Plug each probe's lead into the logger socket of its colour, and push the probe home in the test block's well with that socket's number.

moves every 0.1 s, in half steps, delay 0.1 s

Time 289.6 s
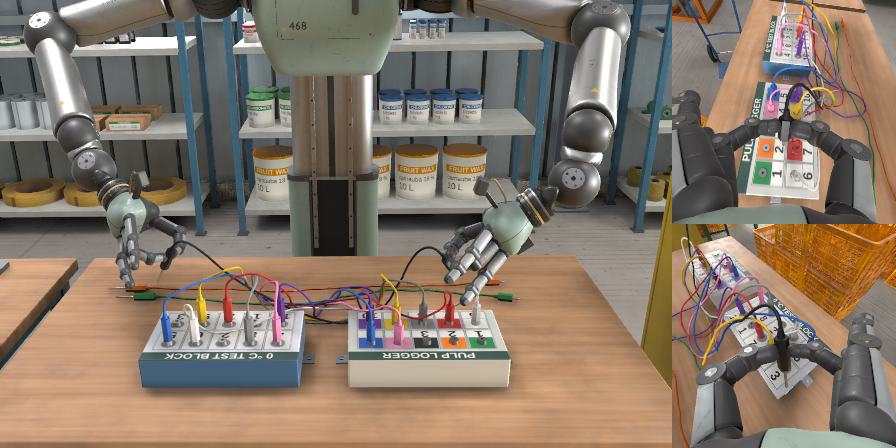C523 R424625514566549443438492422007t500486628i523584643m500510630r477578645e351545612 L538622499416554500499499600008t500515629i523407637m500490631r477409638e615542567

R513510480483508471500 L455542473501502536500t500487492i500503502m500519487r500497497
R510524486485508470500 L476570485501502532500
R504538494489506478500 L490576496501500520500i500502501m500521486
R500544502494504486500 L498566502
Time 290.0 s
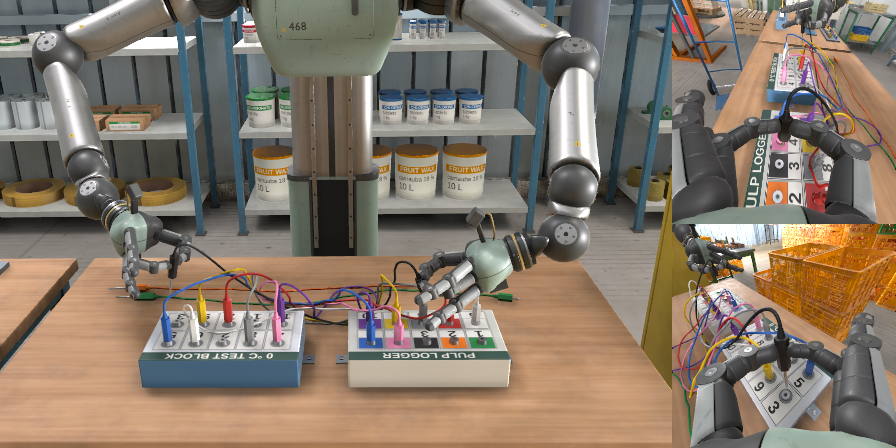C523 R427627508571526435433497426007t500486628i523584643m500510630r477578645e355555609 L528630492405530503502498600007t500515629i523410639m500489631r477409638e599557559

R498536504 L502546502t500486491i500502501m500522485r500497497
R500526504498502498500 L502530502m500523483
R502512500 L502514502t500485490
hold
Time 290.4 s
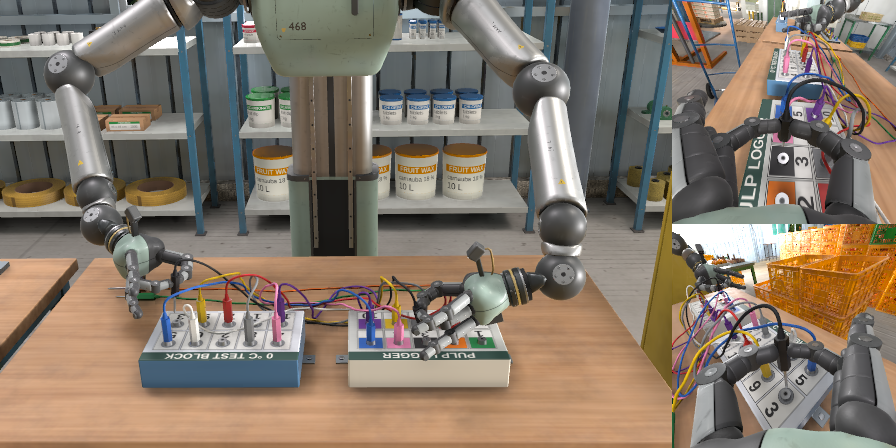C523 R426635509571520433431499427007t500486628i523584643m500510630r477578645e359563608 L528641492404527503502498600007t500515629i523412640m500490631r477411640e588566557

Lt500484489i500502501m500524481r500496497
hold
L500496502i500502501m500526480
Lt500483488i500502501r500497498
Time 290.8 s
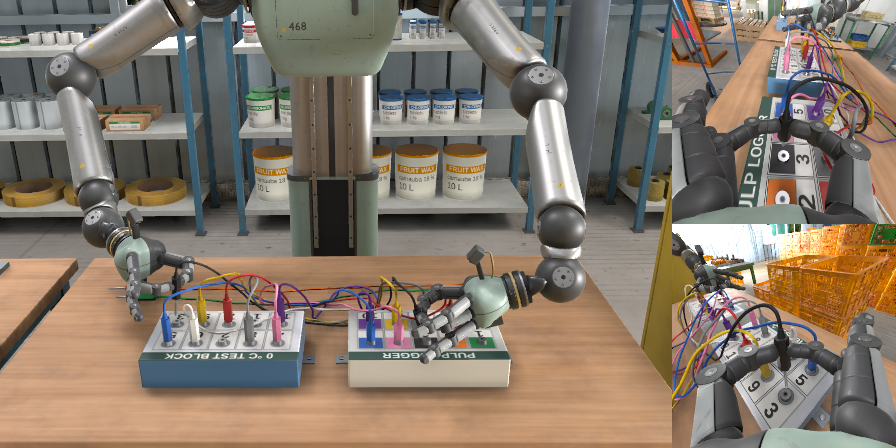C523 R427636508571520432431499427007t500486628i523584643m500510630r477578645e360564608 L528642492404527502502498600007t500514629i523414641m500490631r477411640e588566557

Lm500527479
L500496504
Lt500482487i500502501m500528478
hold
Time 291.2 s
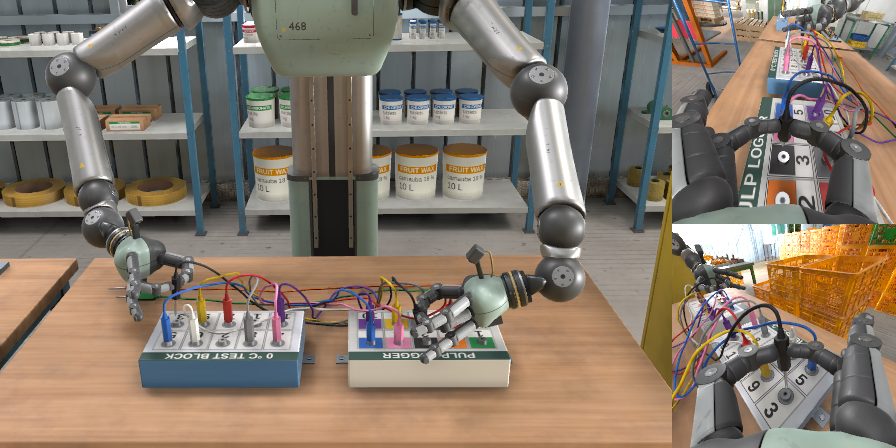C523 R427636508571520432431499427007t500486628i523584643m500510630r477578645e360564608 L528642492404527502502498600007t500514629i523415641m500490631r477409639e588566557

Lt500481486i500502501m500529476
hold
Lt500480485i500502501m500530474r500501500
R498500506 L502502504
R496504510 L508508506
R496508510 L510510506t500479484i500502501m500531472
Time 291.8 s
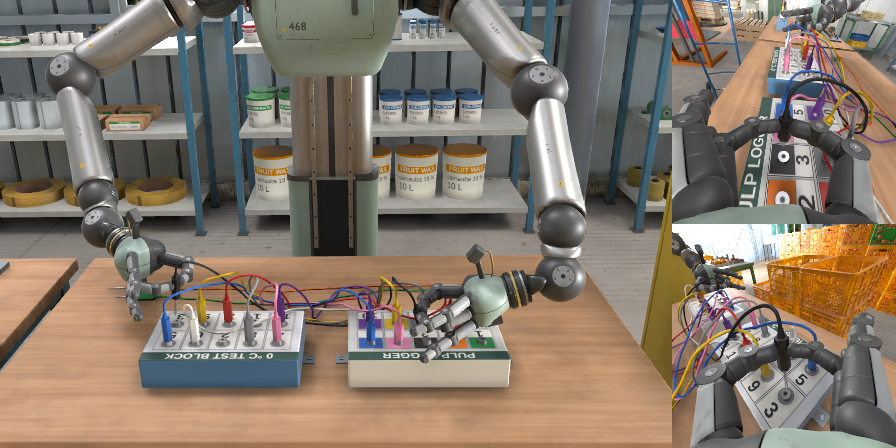C523 R427636509571520432431499427007t500486628i523584643m500510630r477578645e360564608 L528642492404528502502498600007t500514629i523418643m500490631r477412641e588566557

R498508506 L506512504t500478483m500533470
R502506502 L502512504
R504504500 L502510504t500477483i500502501m500534469r500496497
R504506500 L502510504t500477482m500535468
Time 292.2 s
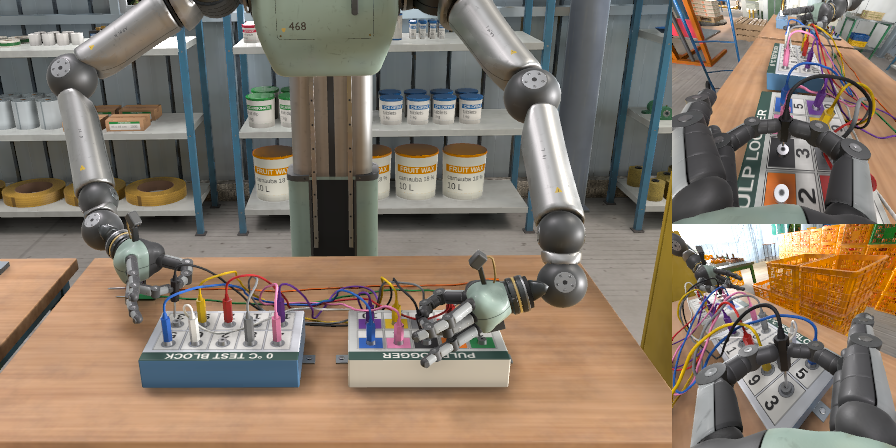C523 R426638510571520432431499427007t500486628i523584643m500510630r477578645e360565609 L529645493404528502502498600007t500514629i523420643m500490631r477415642e585568557

R504506502 L500510504
R502506504 L502510504
R498506506 L506512506
R494508506502500502500 L512514506500500496500
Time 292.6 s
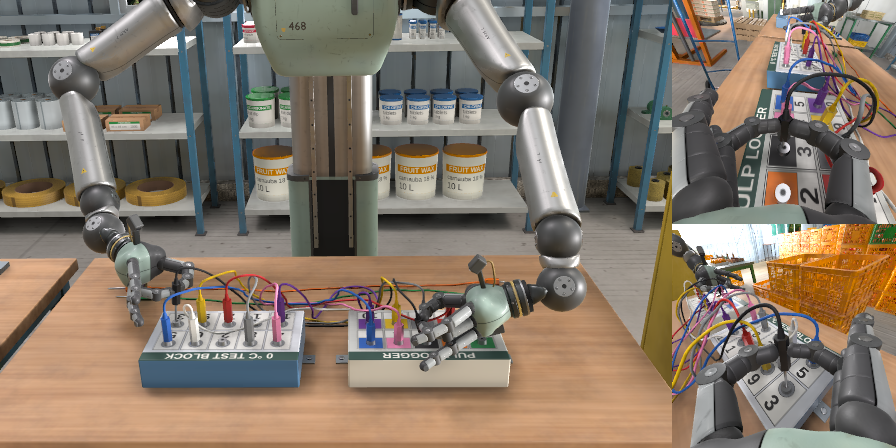C523 R426639510571519432431499427007t500486628i523584643m500510630r477578645e361566608 L529647493404527502502498600006t500514629i523421644m500489632r477415643e582570557

R492512508504500504500 L520514505504500488500t500476481i500501501m500535466r500496497
R490514512504500506500 L520506503505500484500
R488516514504500508500 L526504505505500482500
R492502508 L526504507503500484500
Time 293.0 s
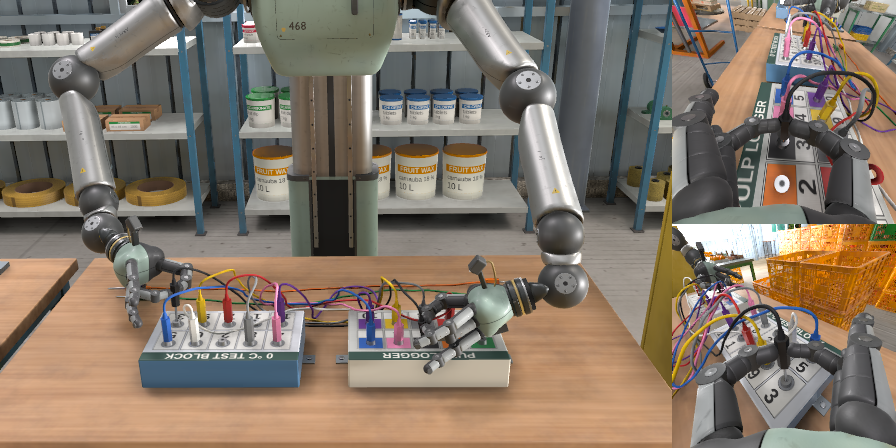C523 R425641511571522433431499427007t500485628i523584643m500511631r477578645e361566609 L530648493406534503502495600007t500514630i523421645m500489632r477416643e584567556

hold
Rt500521483m500469472 Lt500476480i500501500m500537463
hold
hold
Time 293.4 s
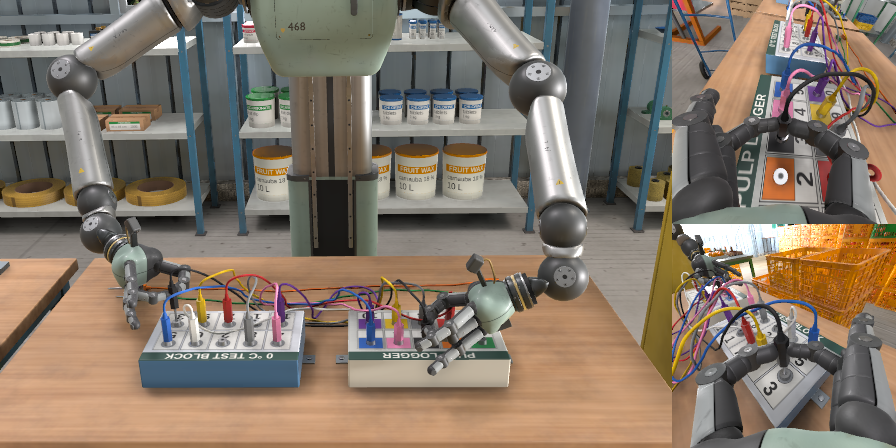C523 R424642511571523433431498427007t500485629i523584643m500510630r477578645e360565609 L531648493408539504502494600007t500513630i523422645m500488634r477416643e587564556

hold
hold
hold
hold
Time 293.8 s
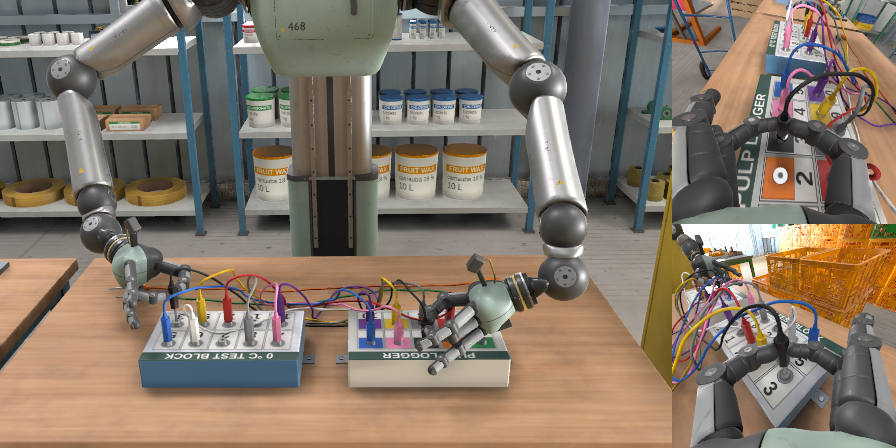C523 R424642512571523433431498427007t500485629i523584643m500510630r477578645e360565609 L532648493408539504502494600007t500513630i523423645m500488634r477416643e587564556

hold
hold
R500508504 L522504507t500476479m500539461
R500520504 L524508509
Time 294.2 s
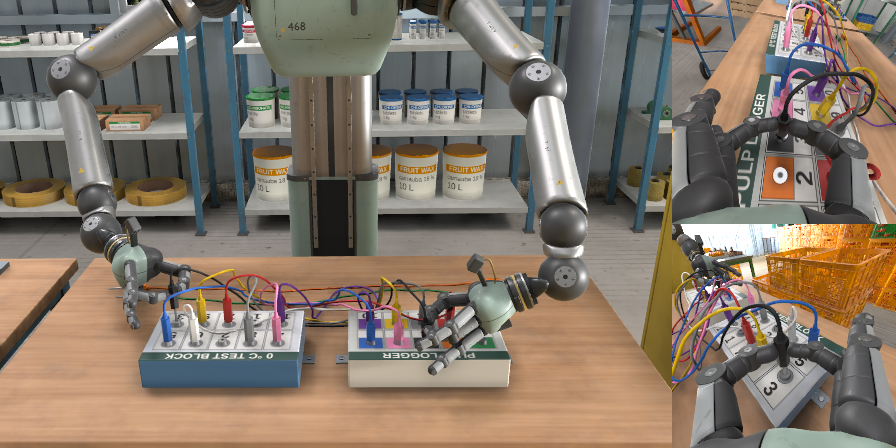C523 R424642512571523433431498427007t500485629i523584643m500510630r477578645e360565609 L532648493408539504502494600007t500512630i523423645m500488634r477416643e587564556

R498528506 L524514509
R498532506 L522520509502500496500e490510500
R498534506 L522524507
R498536506 L522524507
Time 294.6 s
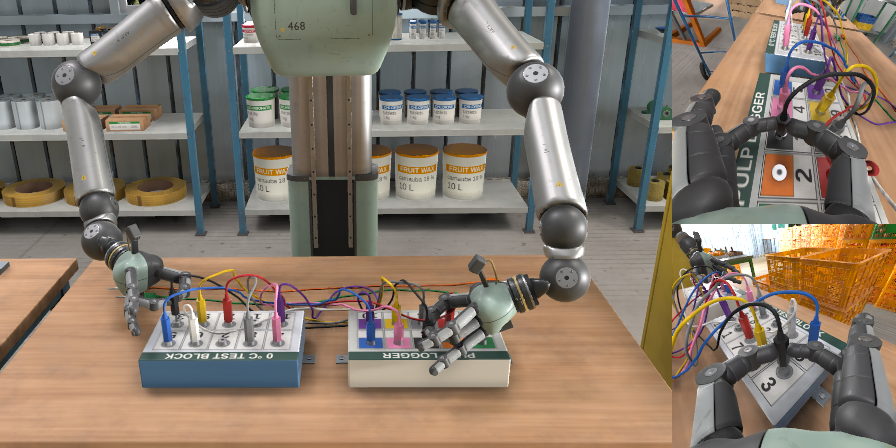C523 R424646512571522433431498427007t500485629i523584643m500510630r477578645e363569608 L532649493408539504502494600007t500512630i523423645m500487635r477416643e586565556

R496530506 L522524507
R496526506 L522528507
Rm500469471
hold
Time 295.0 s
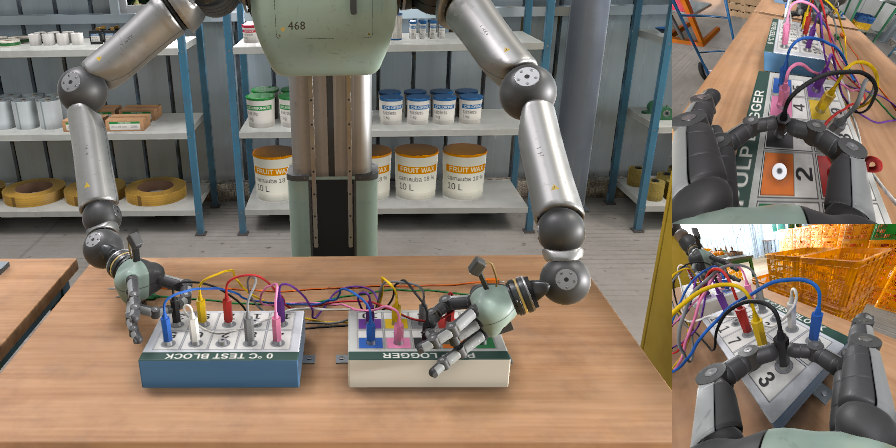C523 R424649511571521433432497427007t500485629i523584643m500510630r477578645e365572607 L532650494408539505503494600007t500512630i523423645m500487635r477416643e583567555

R496526508
hold
R496524508t500516488i500504497m500474479 Lt500476480i500499500m500540463r500495497
R496516506t500506496i500502499m500490494 L518518505t500483487i500493497m500532471
R498508506t500499500i500501500m500499500e494490496 L512510506t500497495i500483491m500512488r500490493
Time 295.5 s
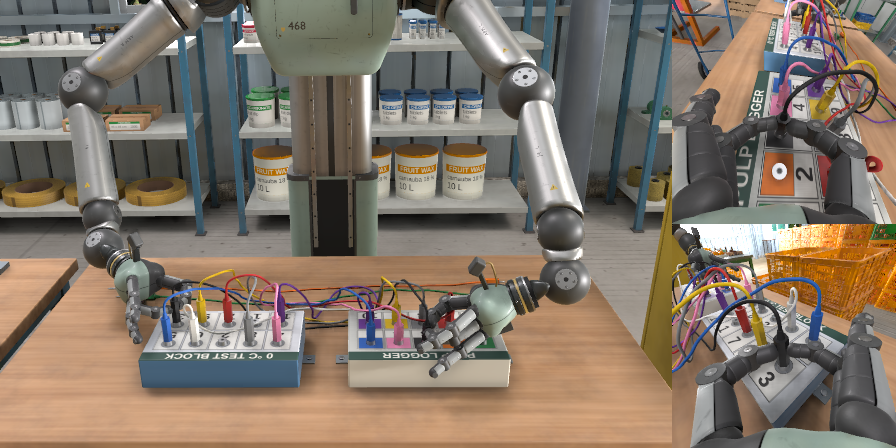C523 R424649511571521433431497427007t500485629i523583644m500510630r477578645e365572607 L532650494408539505503494600007t500512630i523422645m500487635r477415643e583567555

R500502504m500501500 L510504504t500509500i500482489m500495495r500487491
R500492502t500499500 L508500506t500510499i500483488m500492495
R502490502m500502500 L506494508t500510500m500491498r500491493
R502490504t500498499i500503498m500504500r500504498 Lt500510500i500494495m500495500
